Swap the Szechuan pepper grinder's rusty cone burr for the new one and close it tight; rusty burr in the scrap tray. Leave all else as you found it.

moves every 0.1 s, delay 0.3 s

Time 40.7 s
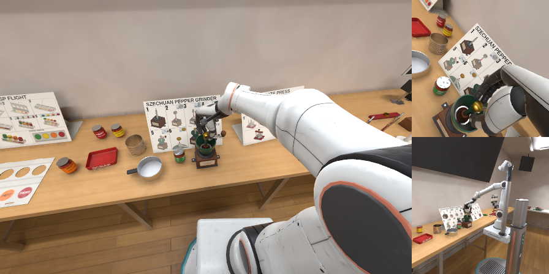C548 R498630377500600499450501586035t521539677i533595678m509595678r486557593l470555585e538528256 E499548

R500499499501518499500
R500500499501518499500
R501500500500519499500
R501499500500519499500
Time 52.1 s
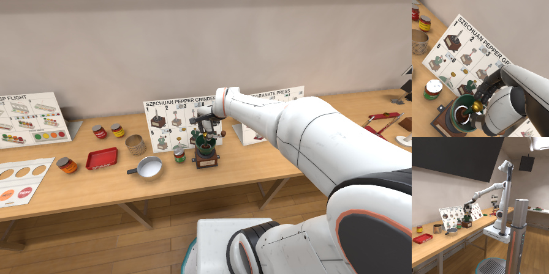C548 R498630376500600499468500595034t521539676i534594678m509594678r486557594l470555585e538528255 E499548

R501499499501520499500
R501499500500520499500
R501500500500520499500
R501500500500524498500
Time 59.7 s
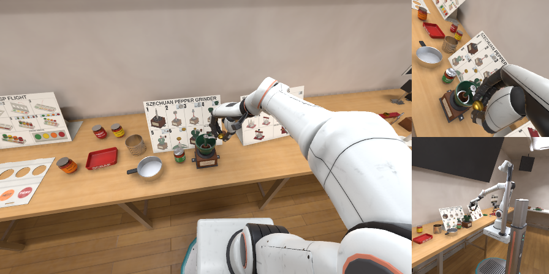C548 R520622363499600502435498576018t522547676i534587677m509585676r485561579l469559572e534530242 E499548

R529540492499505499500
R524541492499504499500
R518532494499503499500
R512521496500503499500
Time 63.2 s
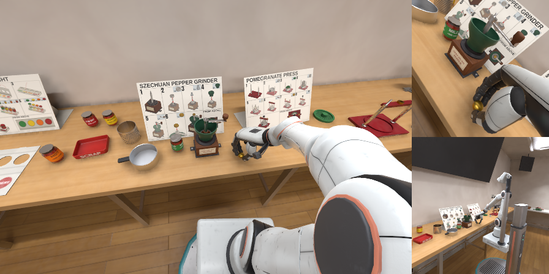C548 R541646357500600500446500584018t522547676i534587677m509585676r485561579l469559572e532528250 E499548

hold
hold
hold
R501504499
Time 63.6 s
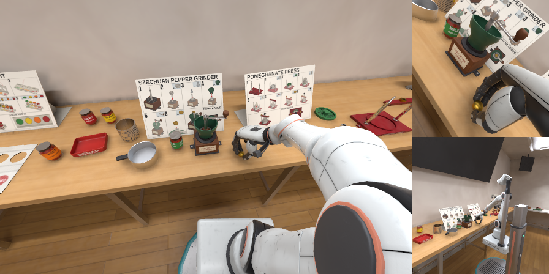C548 R541645357500600500446500584018t522547676i534587677m509585676r485561579l469559572e532529249 E499548

R501507499
R500508500
R500506500500499500500
hold
hold
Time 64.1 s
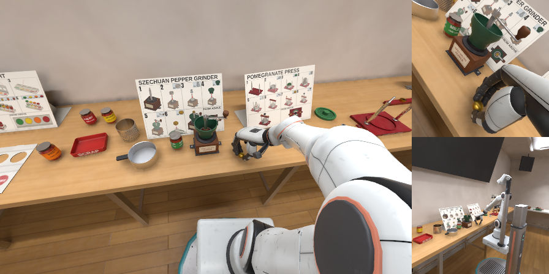C548 R541647357500600500447500584018t522547676i534587677m509585676r485561579l469559572e533528251 E499548

hold
Rt501506498i499496499m500497499
Rt501500500i500499500m500499500
Rt500499500i500501500m500501500
Rt500498500i500502500m500502500
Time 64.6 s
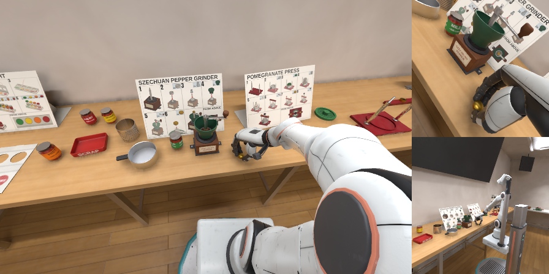C548 R541648357500600500446500584018t522547676i534587677m509586676r485561579l469559572e533528252 E499548

Rt500498500i500502500m500503500
Rt500497500i500503500m500503500
Rt499493500i500506500m500506500r500500504l501498504
Rt499491501i499507501m500506501r500498505l500498504
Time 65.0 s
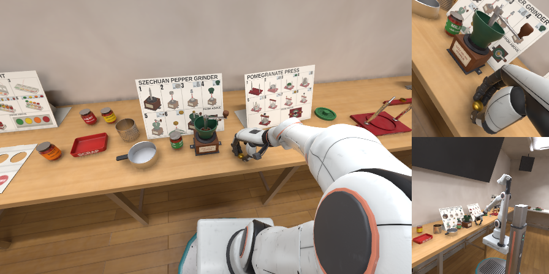C548 R541648357500600500446500584022t522546675i534589677m509588677r485561579l469559572e533528251 E499548

Rt499491502i499507501r500497510l501498508
Rt500493502i499506501l501498506
Rt500494501r500500505l500500504
R500500499i500499500r500500503l500500502
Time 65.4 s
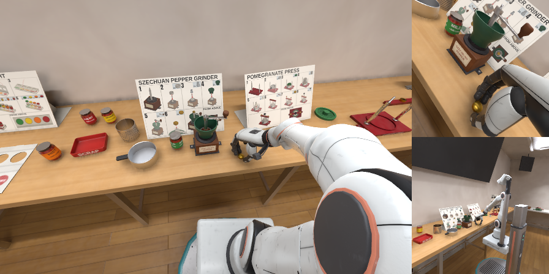C548 R541648357500600500446500584035t521539676i533595678m509595677r486558586l469557577e533528251 E499548

R500499499i501496500r500500503l501500503
R500498499t500505500i500498500m500499500
R501498500t501514498i500496499m500496499r500500498l501500499
Rt502521495i499494498m500492497r500500496l501501496
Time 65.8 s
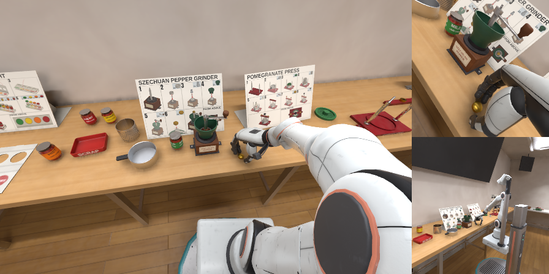C548 R541648357500600500446500584041t521534677i533597678m509595678r486558592l469556583e533528251 E499548

Rt500498500i500499500m500502500r500499501l500500501
Rt499490502m500504502r500500503
Rt499487502i501503501m500505502r500500503
Rt500496501r500500501
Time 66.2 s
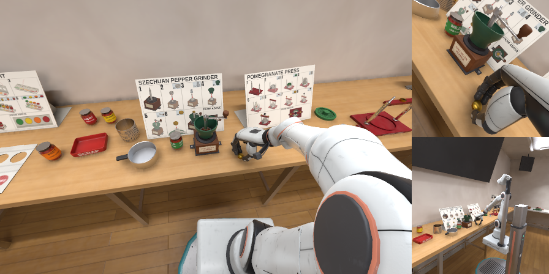C548 R541647357500600500446500584022t522549674i533593677m509590676r486558590l470556581e533528251 E499548

R500495500500501500500t500496500i500504500m500504500
R499482501500502500500t500492500i500509500m500509500
R498472503500505500500t500486500i500514500m500514500
R497470507500512499500t500483500i500517500m500516500
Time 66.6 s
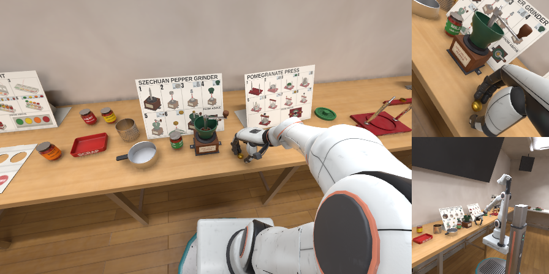C548 R541647357500600500446500584039t521536677i534596678m509597678r486557594l469556584e532528250 E499548

R496471510500517500500t500483500i500517500m500517500
R495472511501519500500t500483500i500517500m500517500
R495474510500518499500t500483500i500517500m500517500
R495474510500518499500t500482500i500517500m500517500
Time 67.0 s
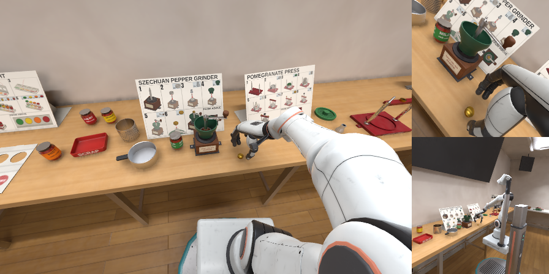C548 R540634360500600500461500592077t521518677i534616678m509616678r486557594l469556584e530530241 E499548

R495475510501518500500t500486500i500513500m500513500
R495475510501518500500
R495475511501518500500
R495474511501519499500
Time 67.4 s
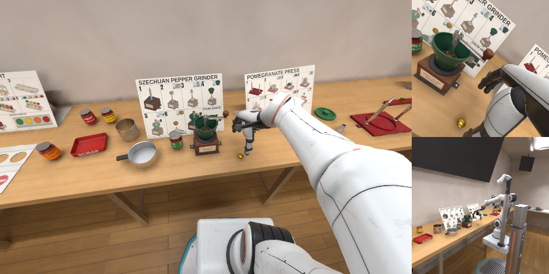C548 R537623365500600501488499599121t521495677i534638678m509637678r486557594l469556584e532532233 E499548

R495474511500519499500
R495474511500519499500
R495475511500519499500
R495474511501519499500
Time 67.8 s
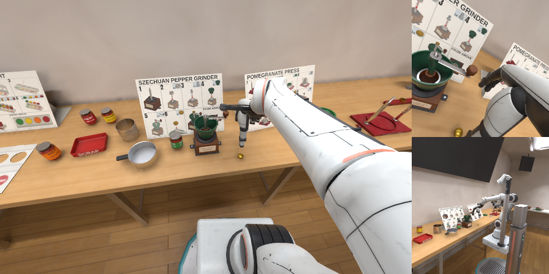C548 R535612369500600502516498599126t521492677i534640678m509640678r486557594l469556584e537532233 E499548

R494474511500519499500
R494475511500518500500
R493478511500518500500
R491479511499519499500
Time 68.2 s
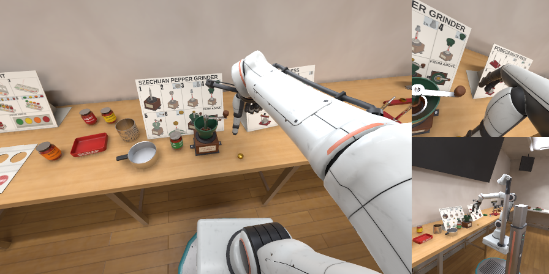C548 R533600374501600503544496590126t521493677i534640678m509640678r486557594l469556584e541531239 E499548

R489480512499519499500
R485483512499519499500
R482487512499519500500
R476494512499518500500
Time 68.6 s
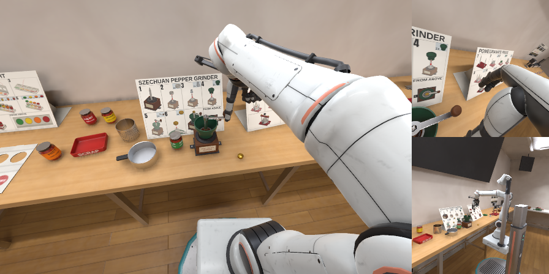C548 R529590379503600504568495574126t521493677i534640678m509640678r486557594l469556584e540528250 E499548

R472499511499518500500
R471503504498519499500
R473506495498519499500
R477508485499518500500
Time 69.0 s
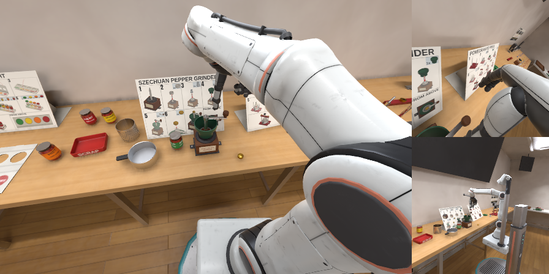C548 R519585384504600504586494551126t521493677i534640678m509640678r486557594l469556584e534528267 E499548

R481509479499517500500
R486508479498514500500
R491507485498510501500
R496504492498505501500
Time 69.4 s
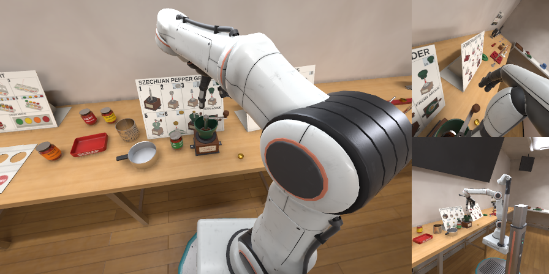C548 R509588380506600504596493526126t521493677i534640678m509640678r486557594l469556584e528529276 E499548

R500502496
hold
hold
hold
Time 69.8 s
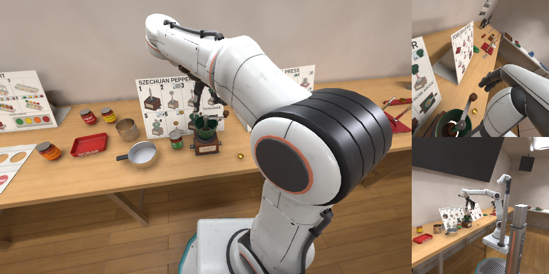C548 R507589376507600502598493516126t521493677i534640678m509640678r486557594l469556584e527530277 E499548

hold
R501500499
R502500498
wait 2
R501501500
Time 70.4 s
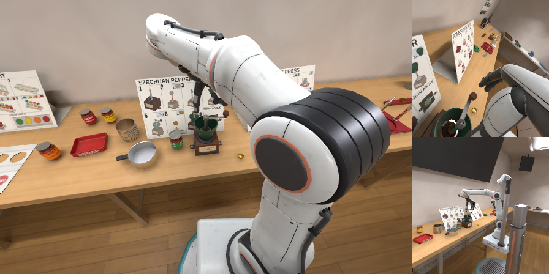C548 R507590376506600501598494517126t521493677i534640678m509640678r486557594l469556584e527530277 E499548

R502509504
R504518507
R504520505
R502517502
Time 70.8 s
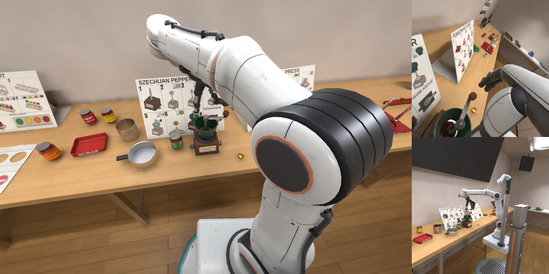C548 R507590376506600501598494517126t521493677i534640678m509640678r486557594l469556584e527530278 E499548

R501514500
R501512499
hold
R501501499500501501500
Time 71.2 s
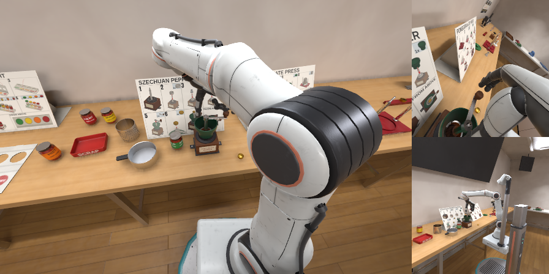C548 R508599378506600501598494517126t521493677i534640678m509640678r486557594l469556584e526530279 E499548

R501499499
R501499499500500500500
Rt500502500i500498500m500498500
Rt500508500i500492500m500492500
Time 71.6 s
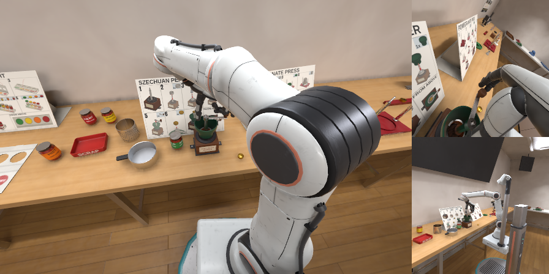C548 R508602378506600501599494516126t521493677i534640678m509640678r486557594l469556584e526530279 E499548

Rt500511500i500489500m500489500
Rt500510500i500489500m500489500
Rt500510500i500489500m500488500
Rt500510500i500502500m500501500
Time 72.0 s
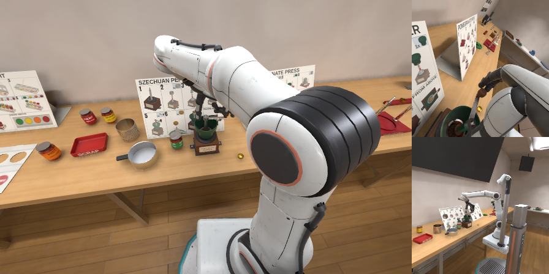C548 R508601378506600501599494516115t521498677i534634678m509635678r486557594l469556584e526530279 E499548

Rt500501500i499499500m500500499
Rt500507500i499496500m500497499r500500497l501500498
Rt500511500i499491500m500492499r500500496l501501496
Rt500513501i499491501r500500496
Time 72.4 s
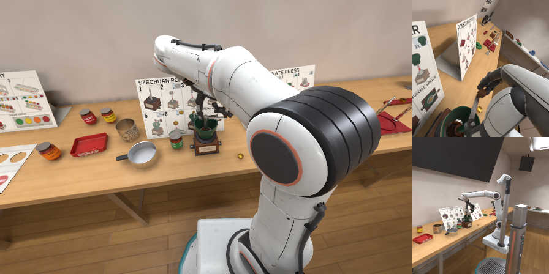C548 R508602378506600501599494516102t521506677i535631678m509628678r486557594l469556584e526530279 E499548

Rt501515500i499490500m500491499r500500496l501501496
Ri499490501m501492500r500500496l501501497
Rr500501496l501501497
Rr500501496l500501497
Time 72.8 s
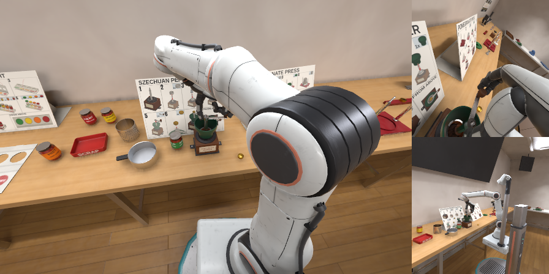C548 R508602378506600501599494516100t521506677i534629678m508627678r486557589l470557581e526530279 E499548

hold
Rt500515500i498490500r500501496l500501497
hold
R500499500r500501497l500501497
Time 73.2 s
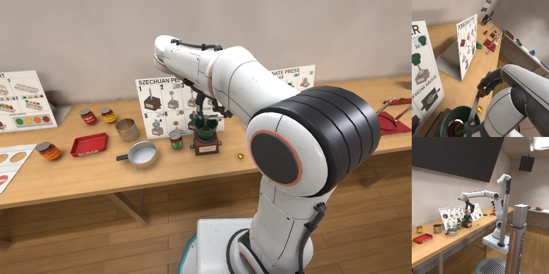C548 R508602378506600501599494516100t521506677i535629678m509626678r486558584l470558576e526530279 E499548

Rr499502498
hold
hold
R499497499501500497500
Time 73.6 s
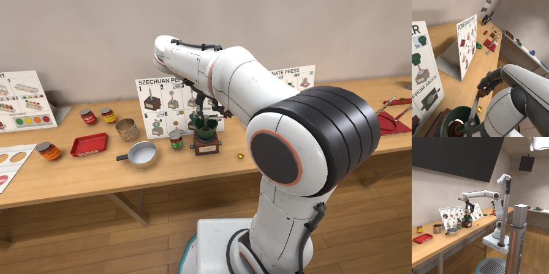C548 R508601378506600501599494516100t521506677i535629678m509626678r486559581l469559573e526530279 E499548

R499493499501500495500
R499489499
R500485500500500499500
R501483500
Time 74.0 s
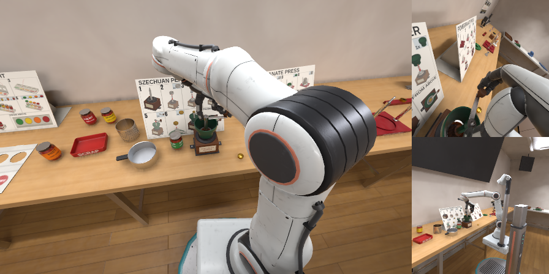C548 R508600378510599502598490516100t521506677i535629678m509626678r485560580l469560572e525530280 E499548

R503482499t502515500r500501499
R511480498
R521481498
R536493497500501500500
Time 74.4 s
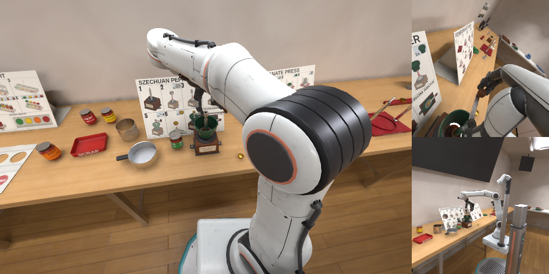C548 R508594378511599502598489516100t521506677i535629678m509626678r486560580l469560572e525530279 E499548

R548508496500502499500
R554515496500502499500
R554515495500502499500
R554515495500502499500
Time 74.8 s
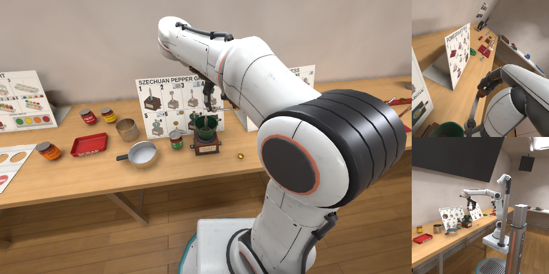C548 R522591377511599501598489515100t522506677i535629678m509625678r486561579l469560572e530529274 E499548

R553515495
R554515495501502499500
R553515495501502498500
R553517495
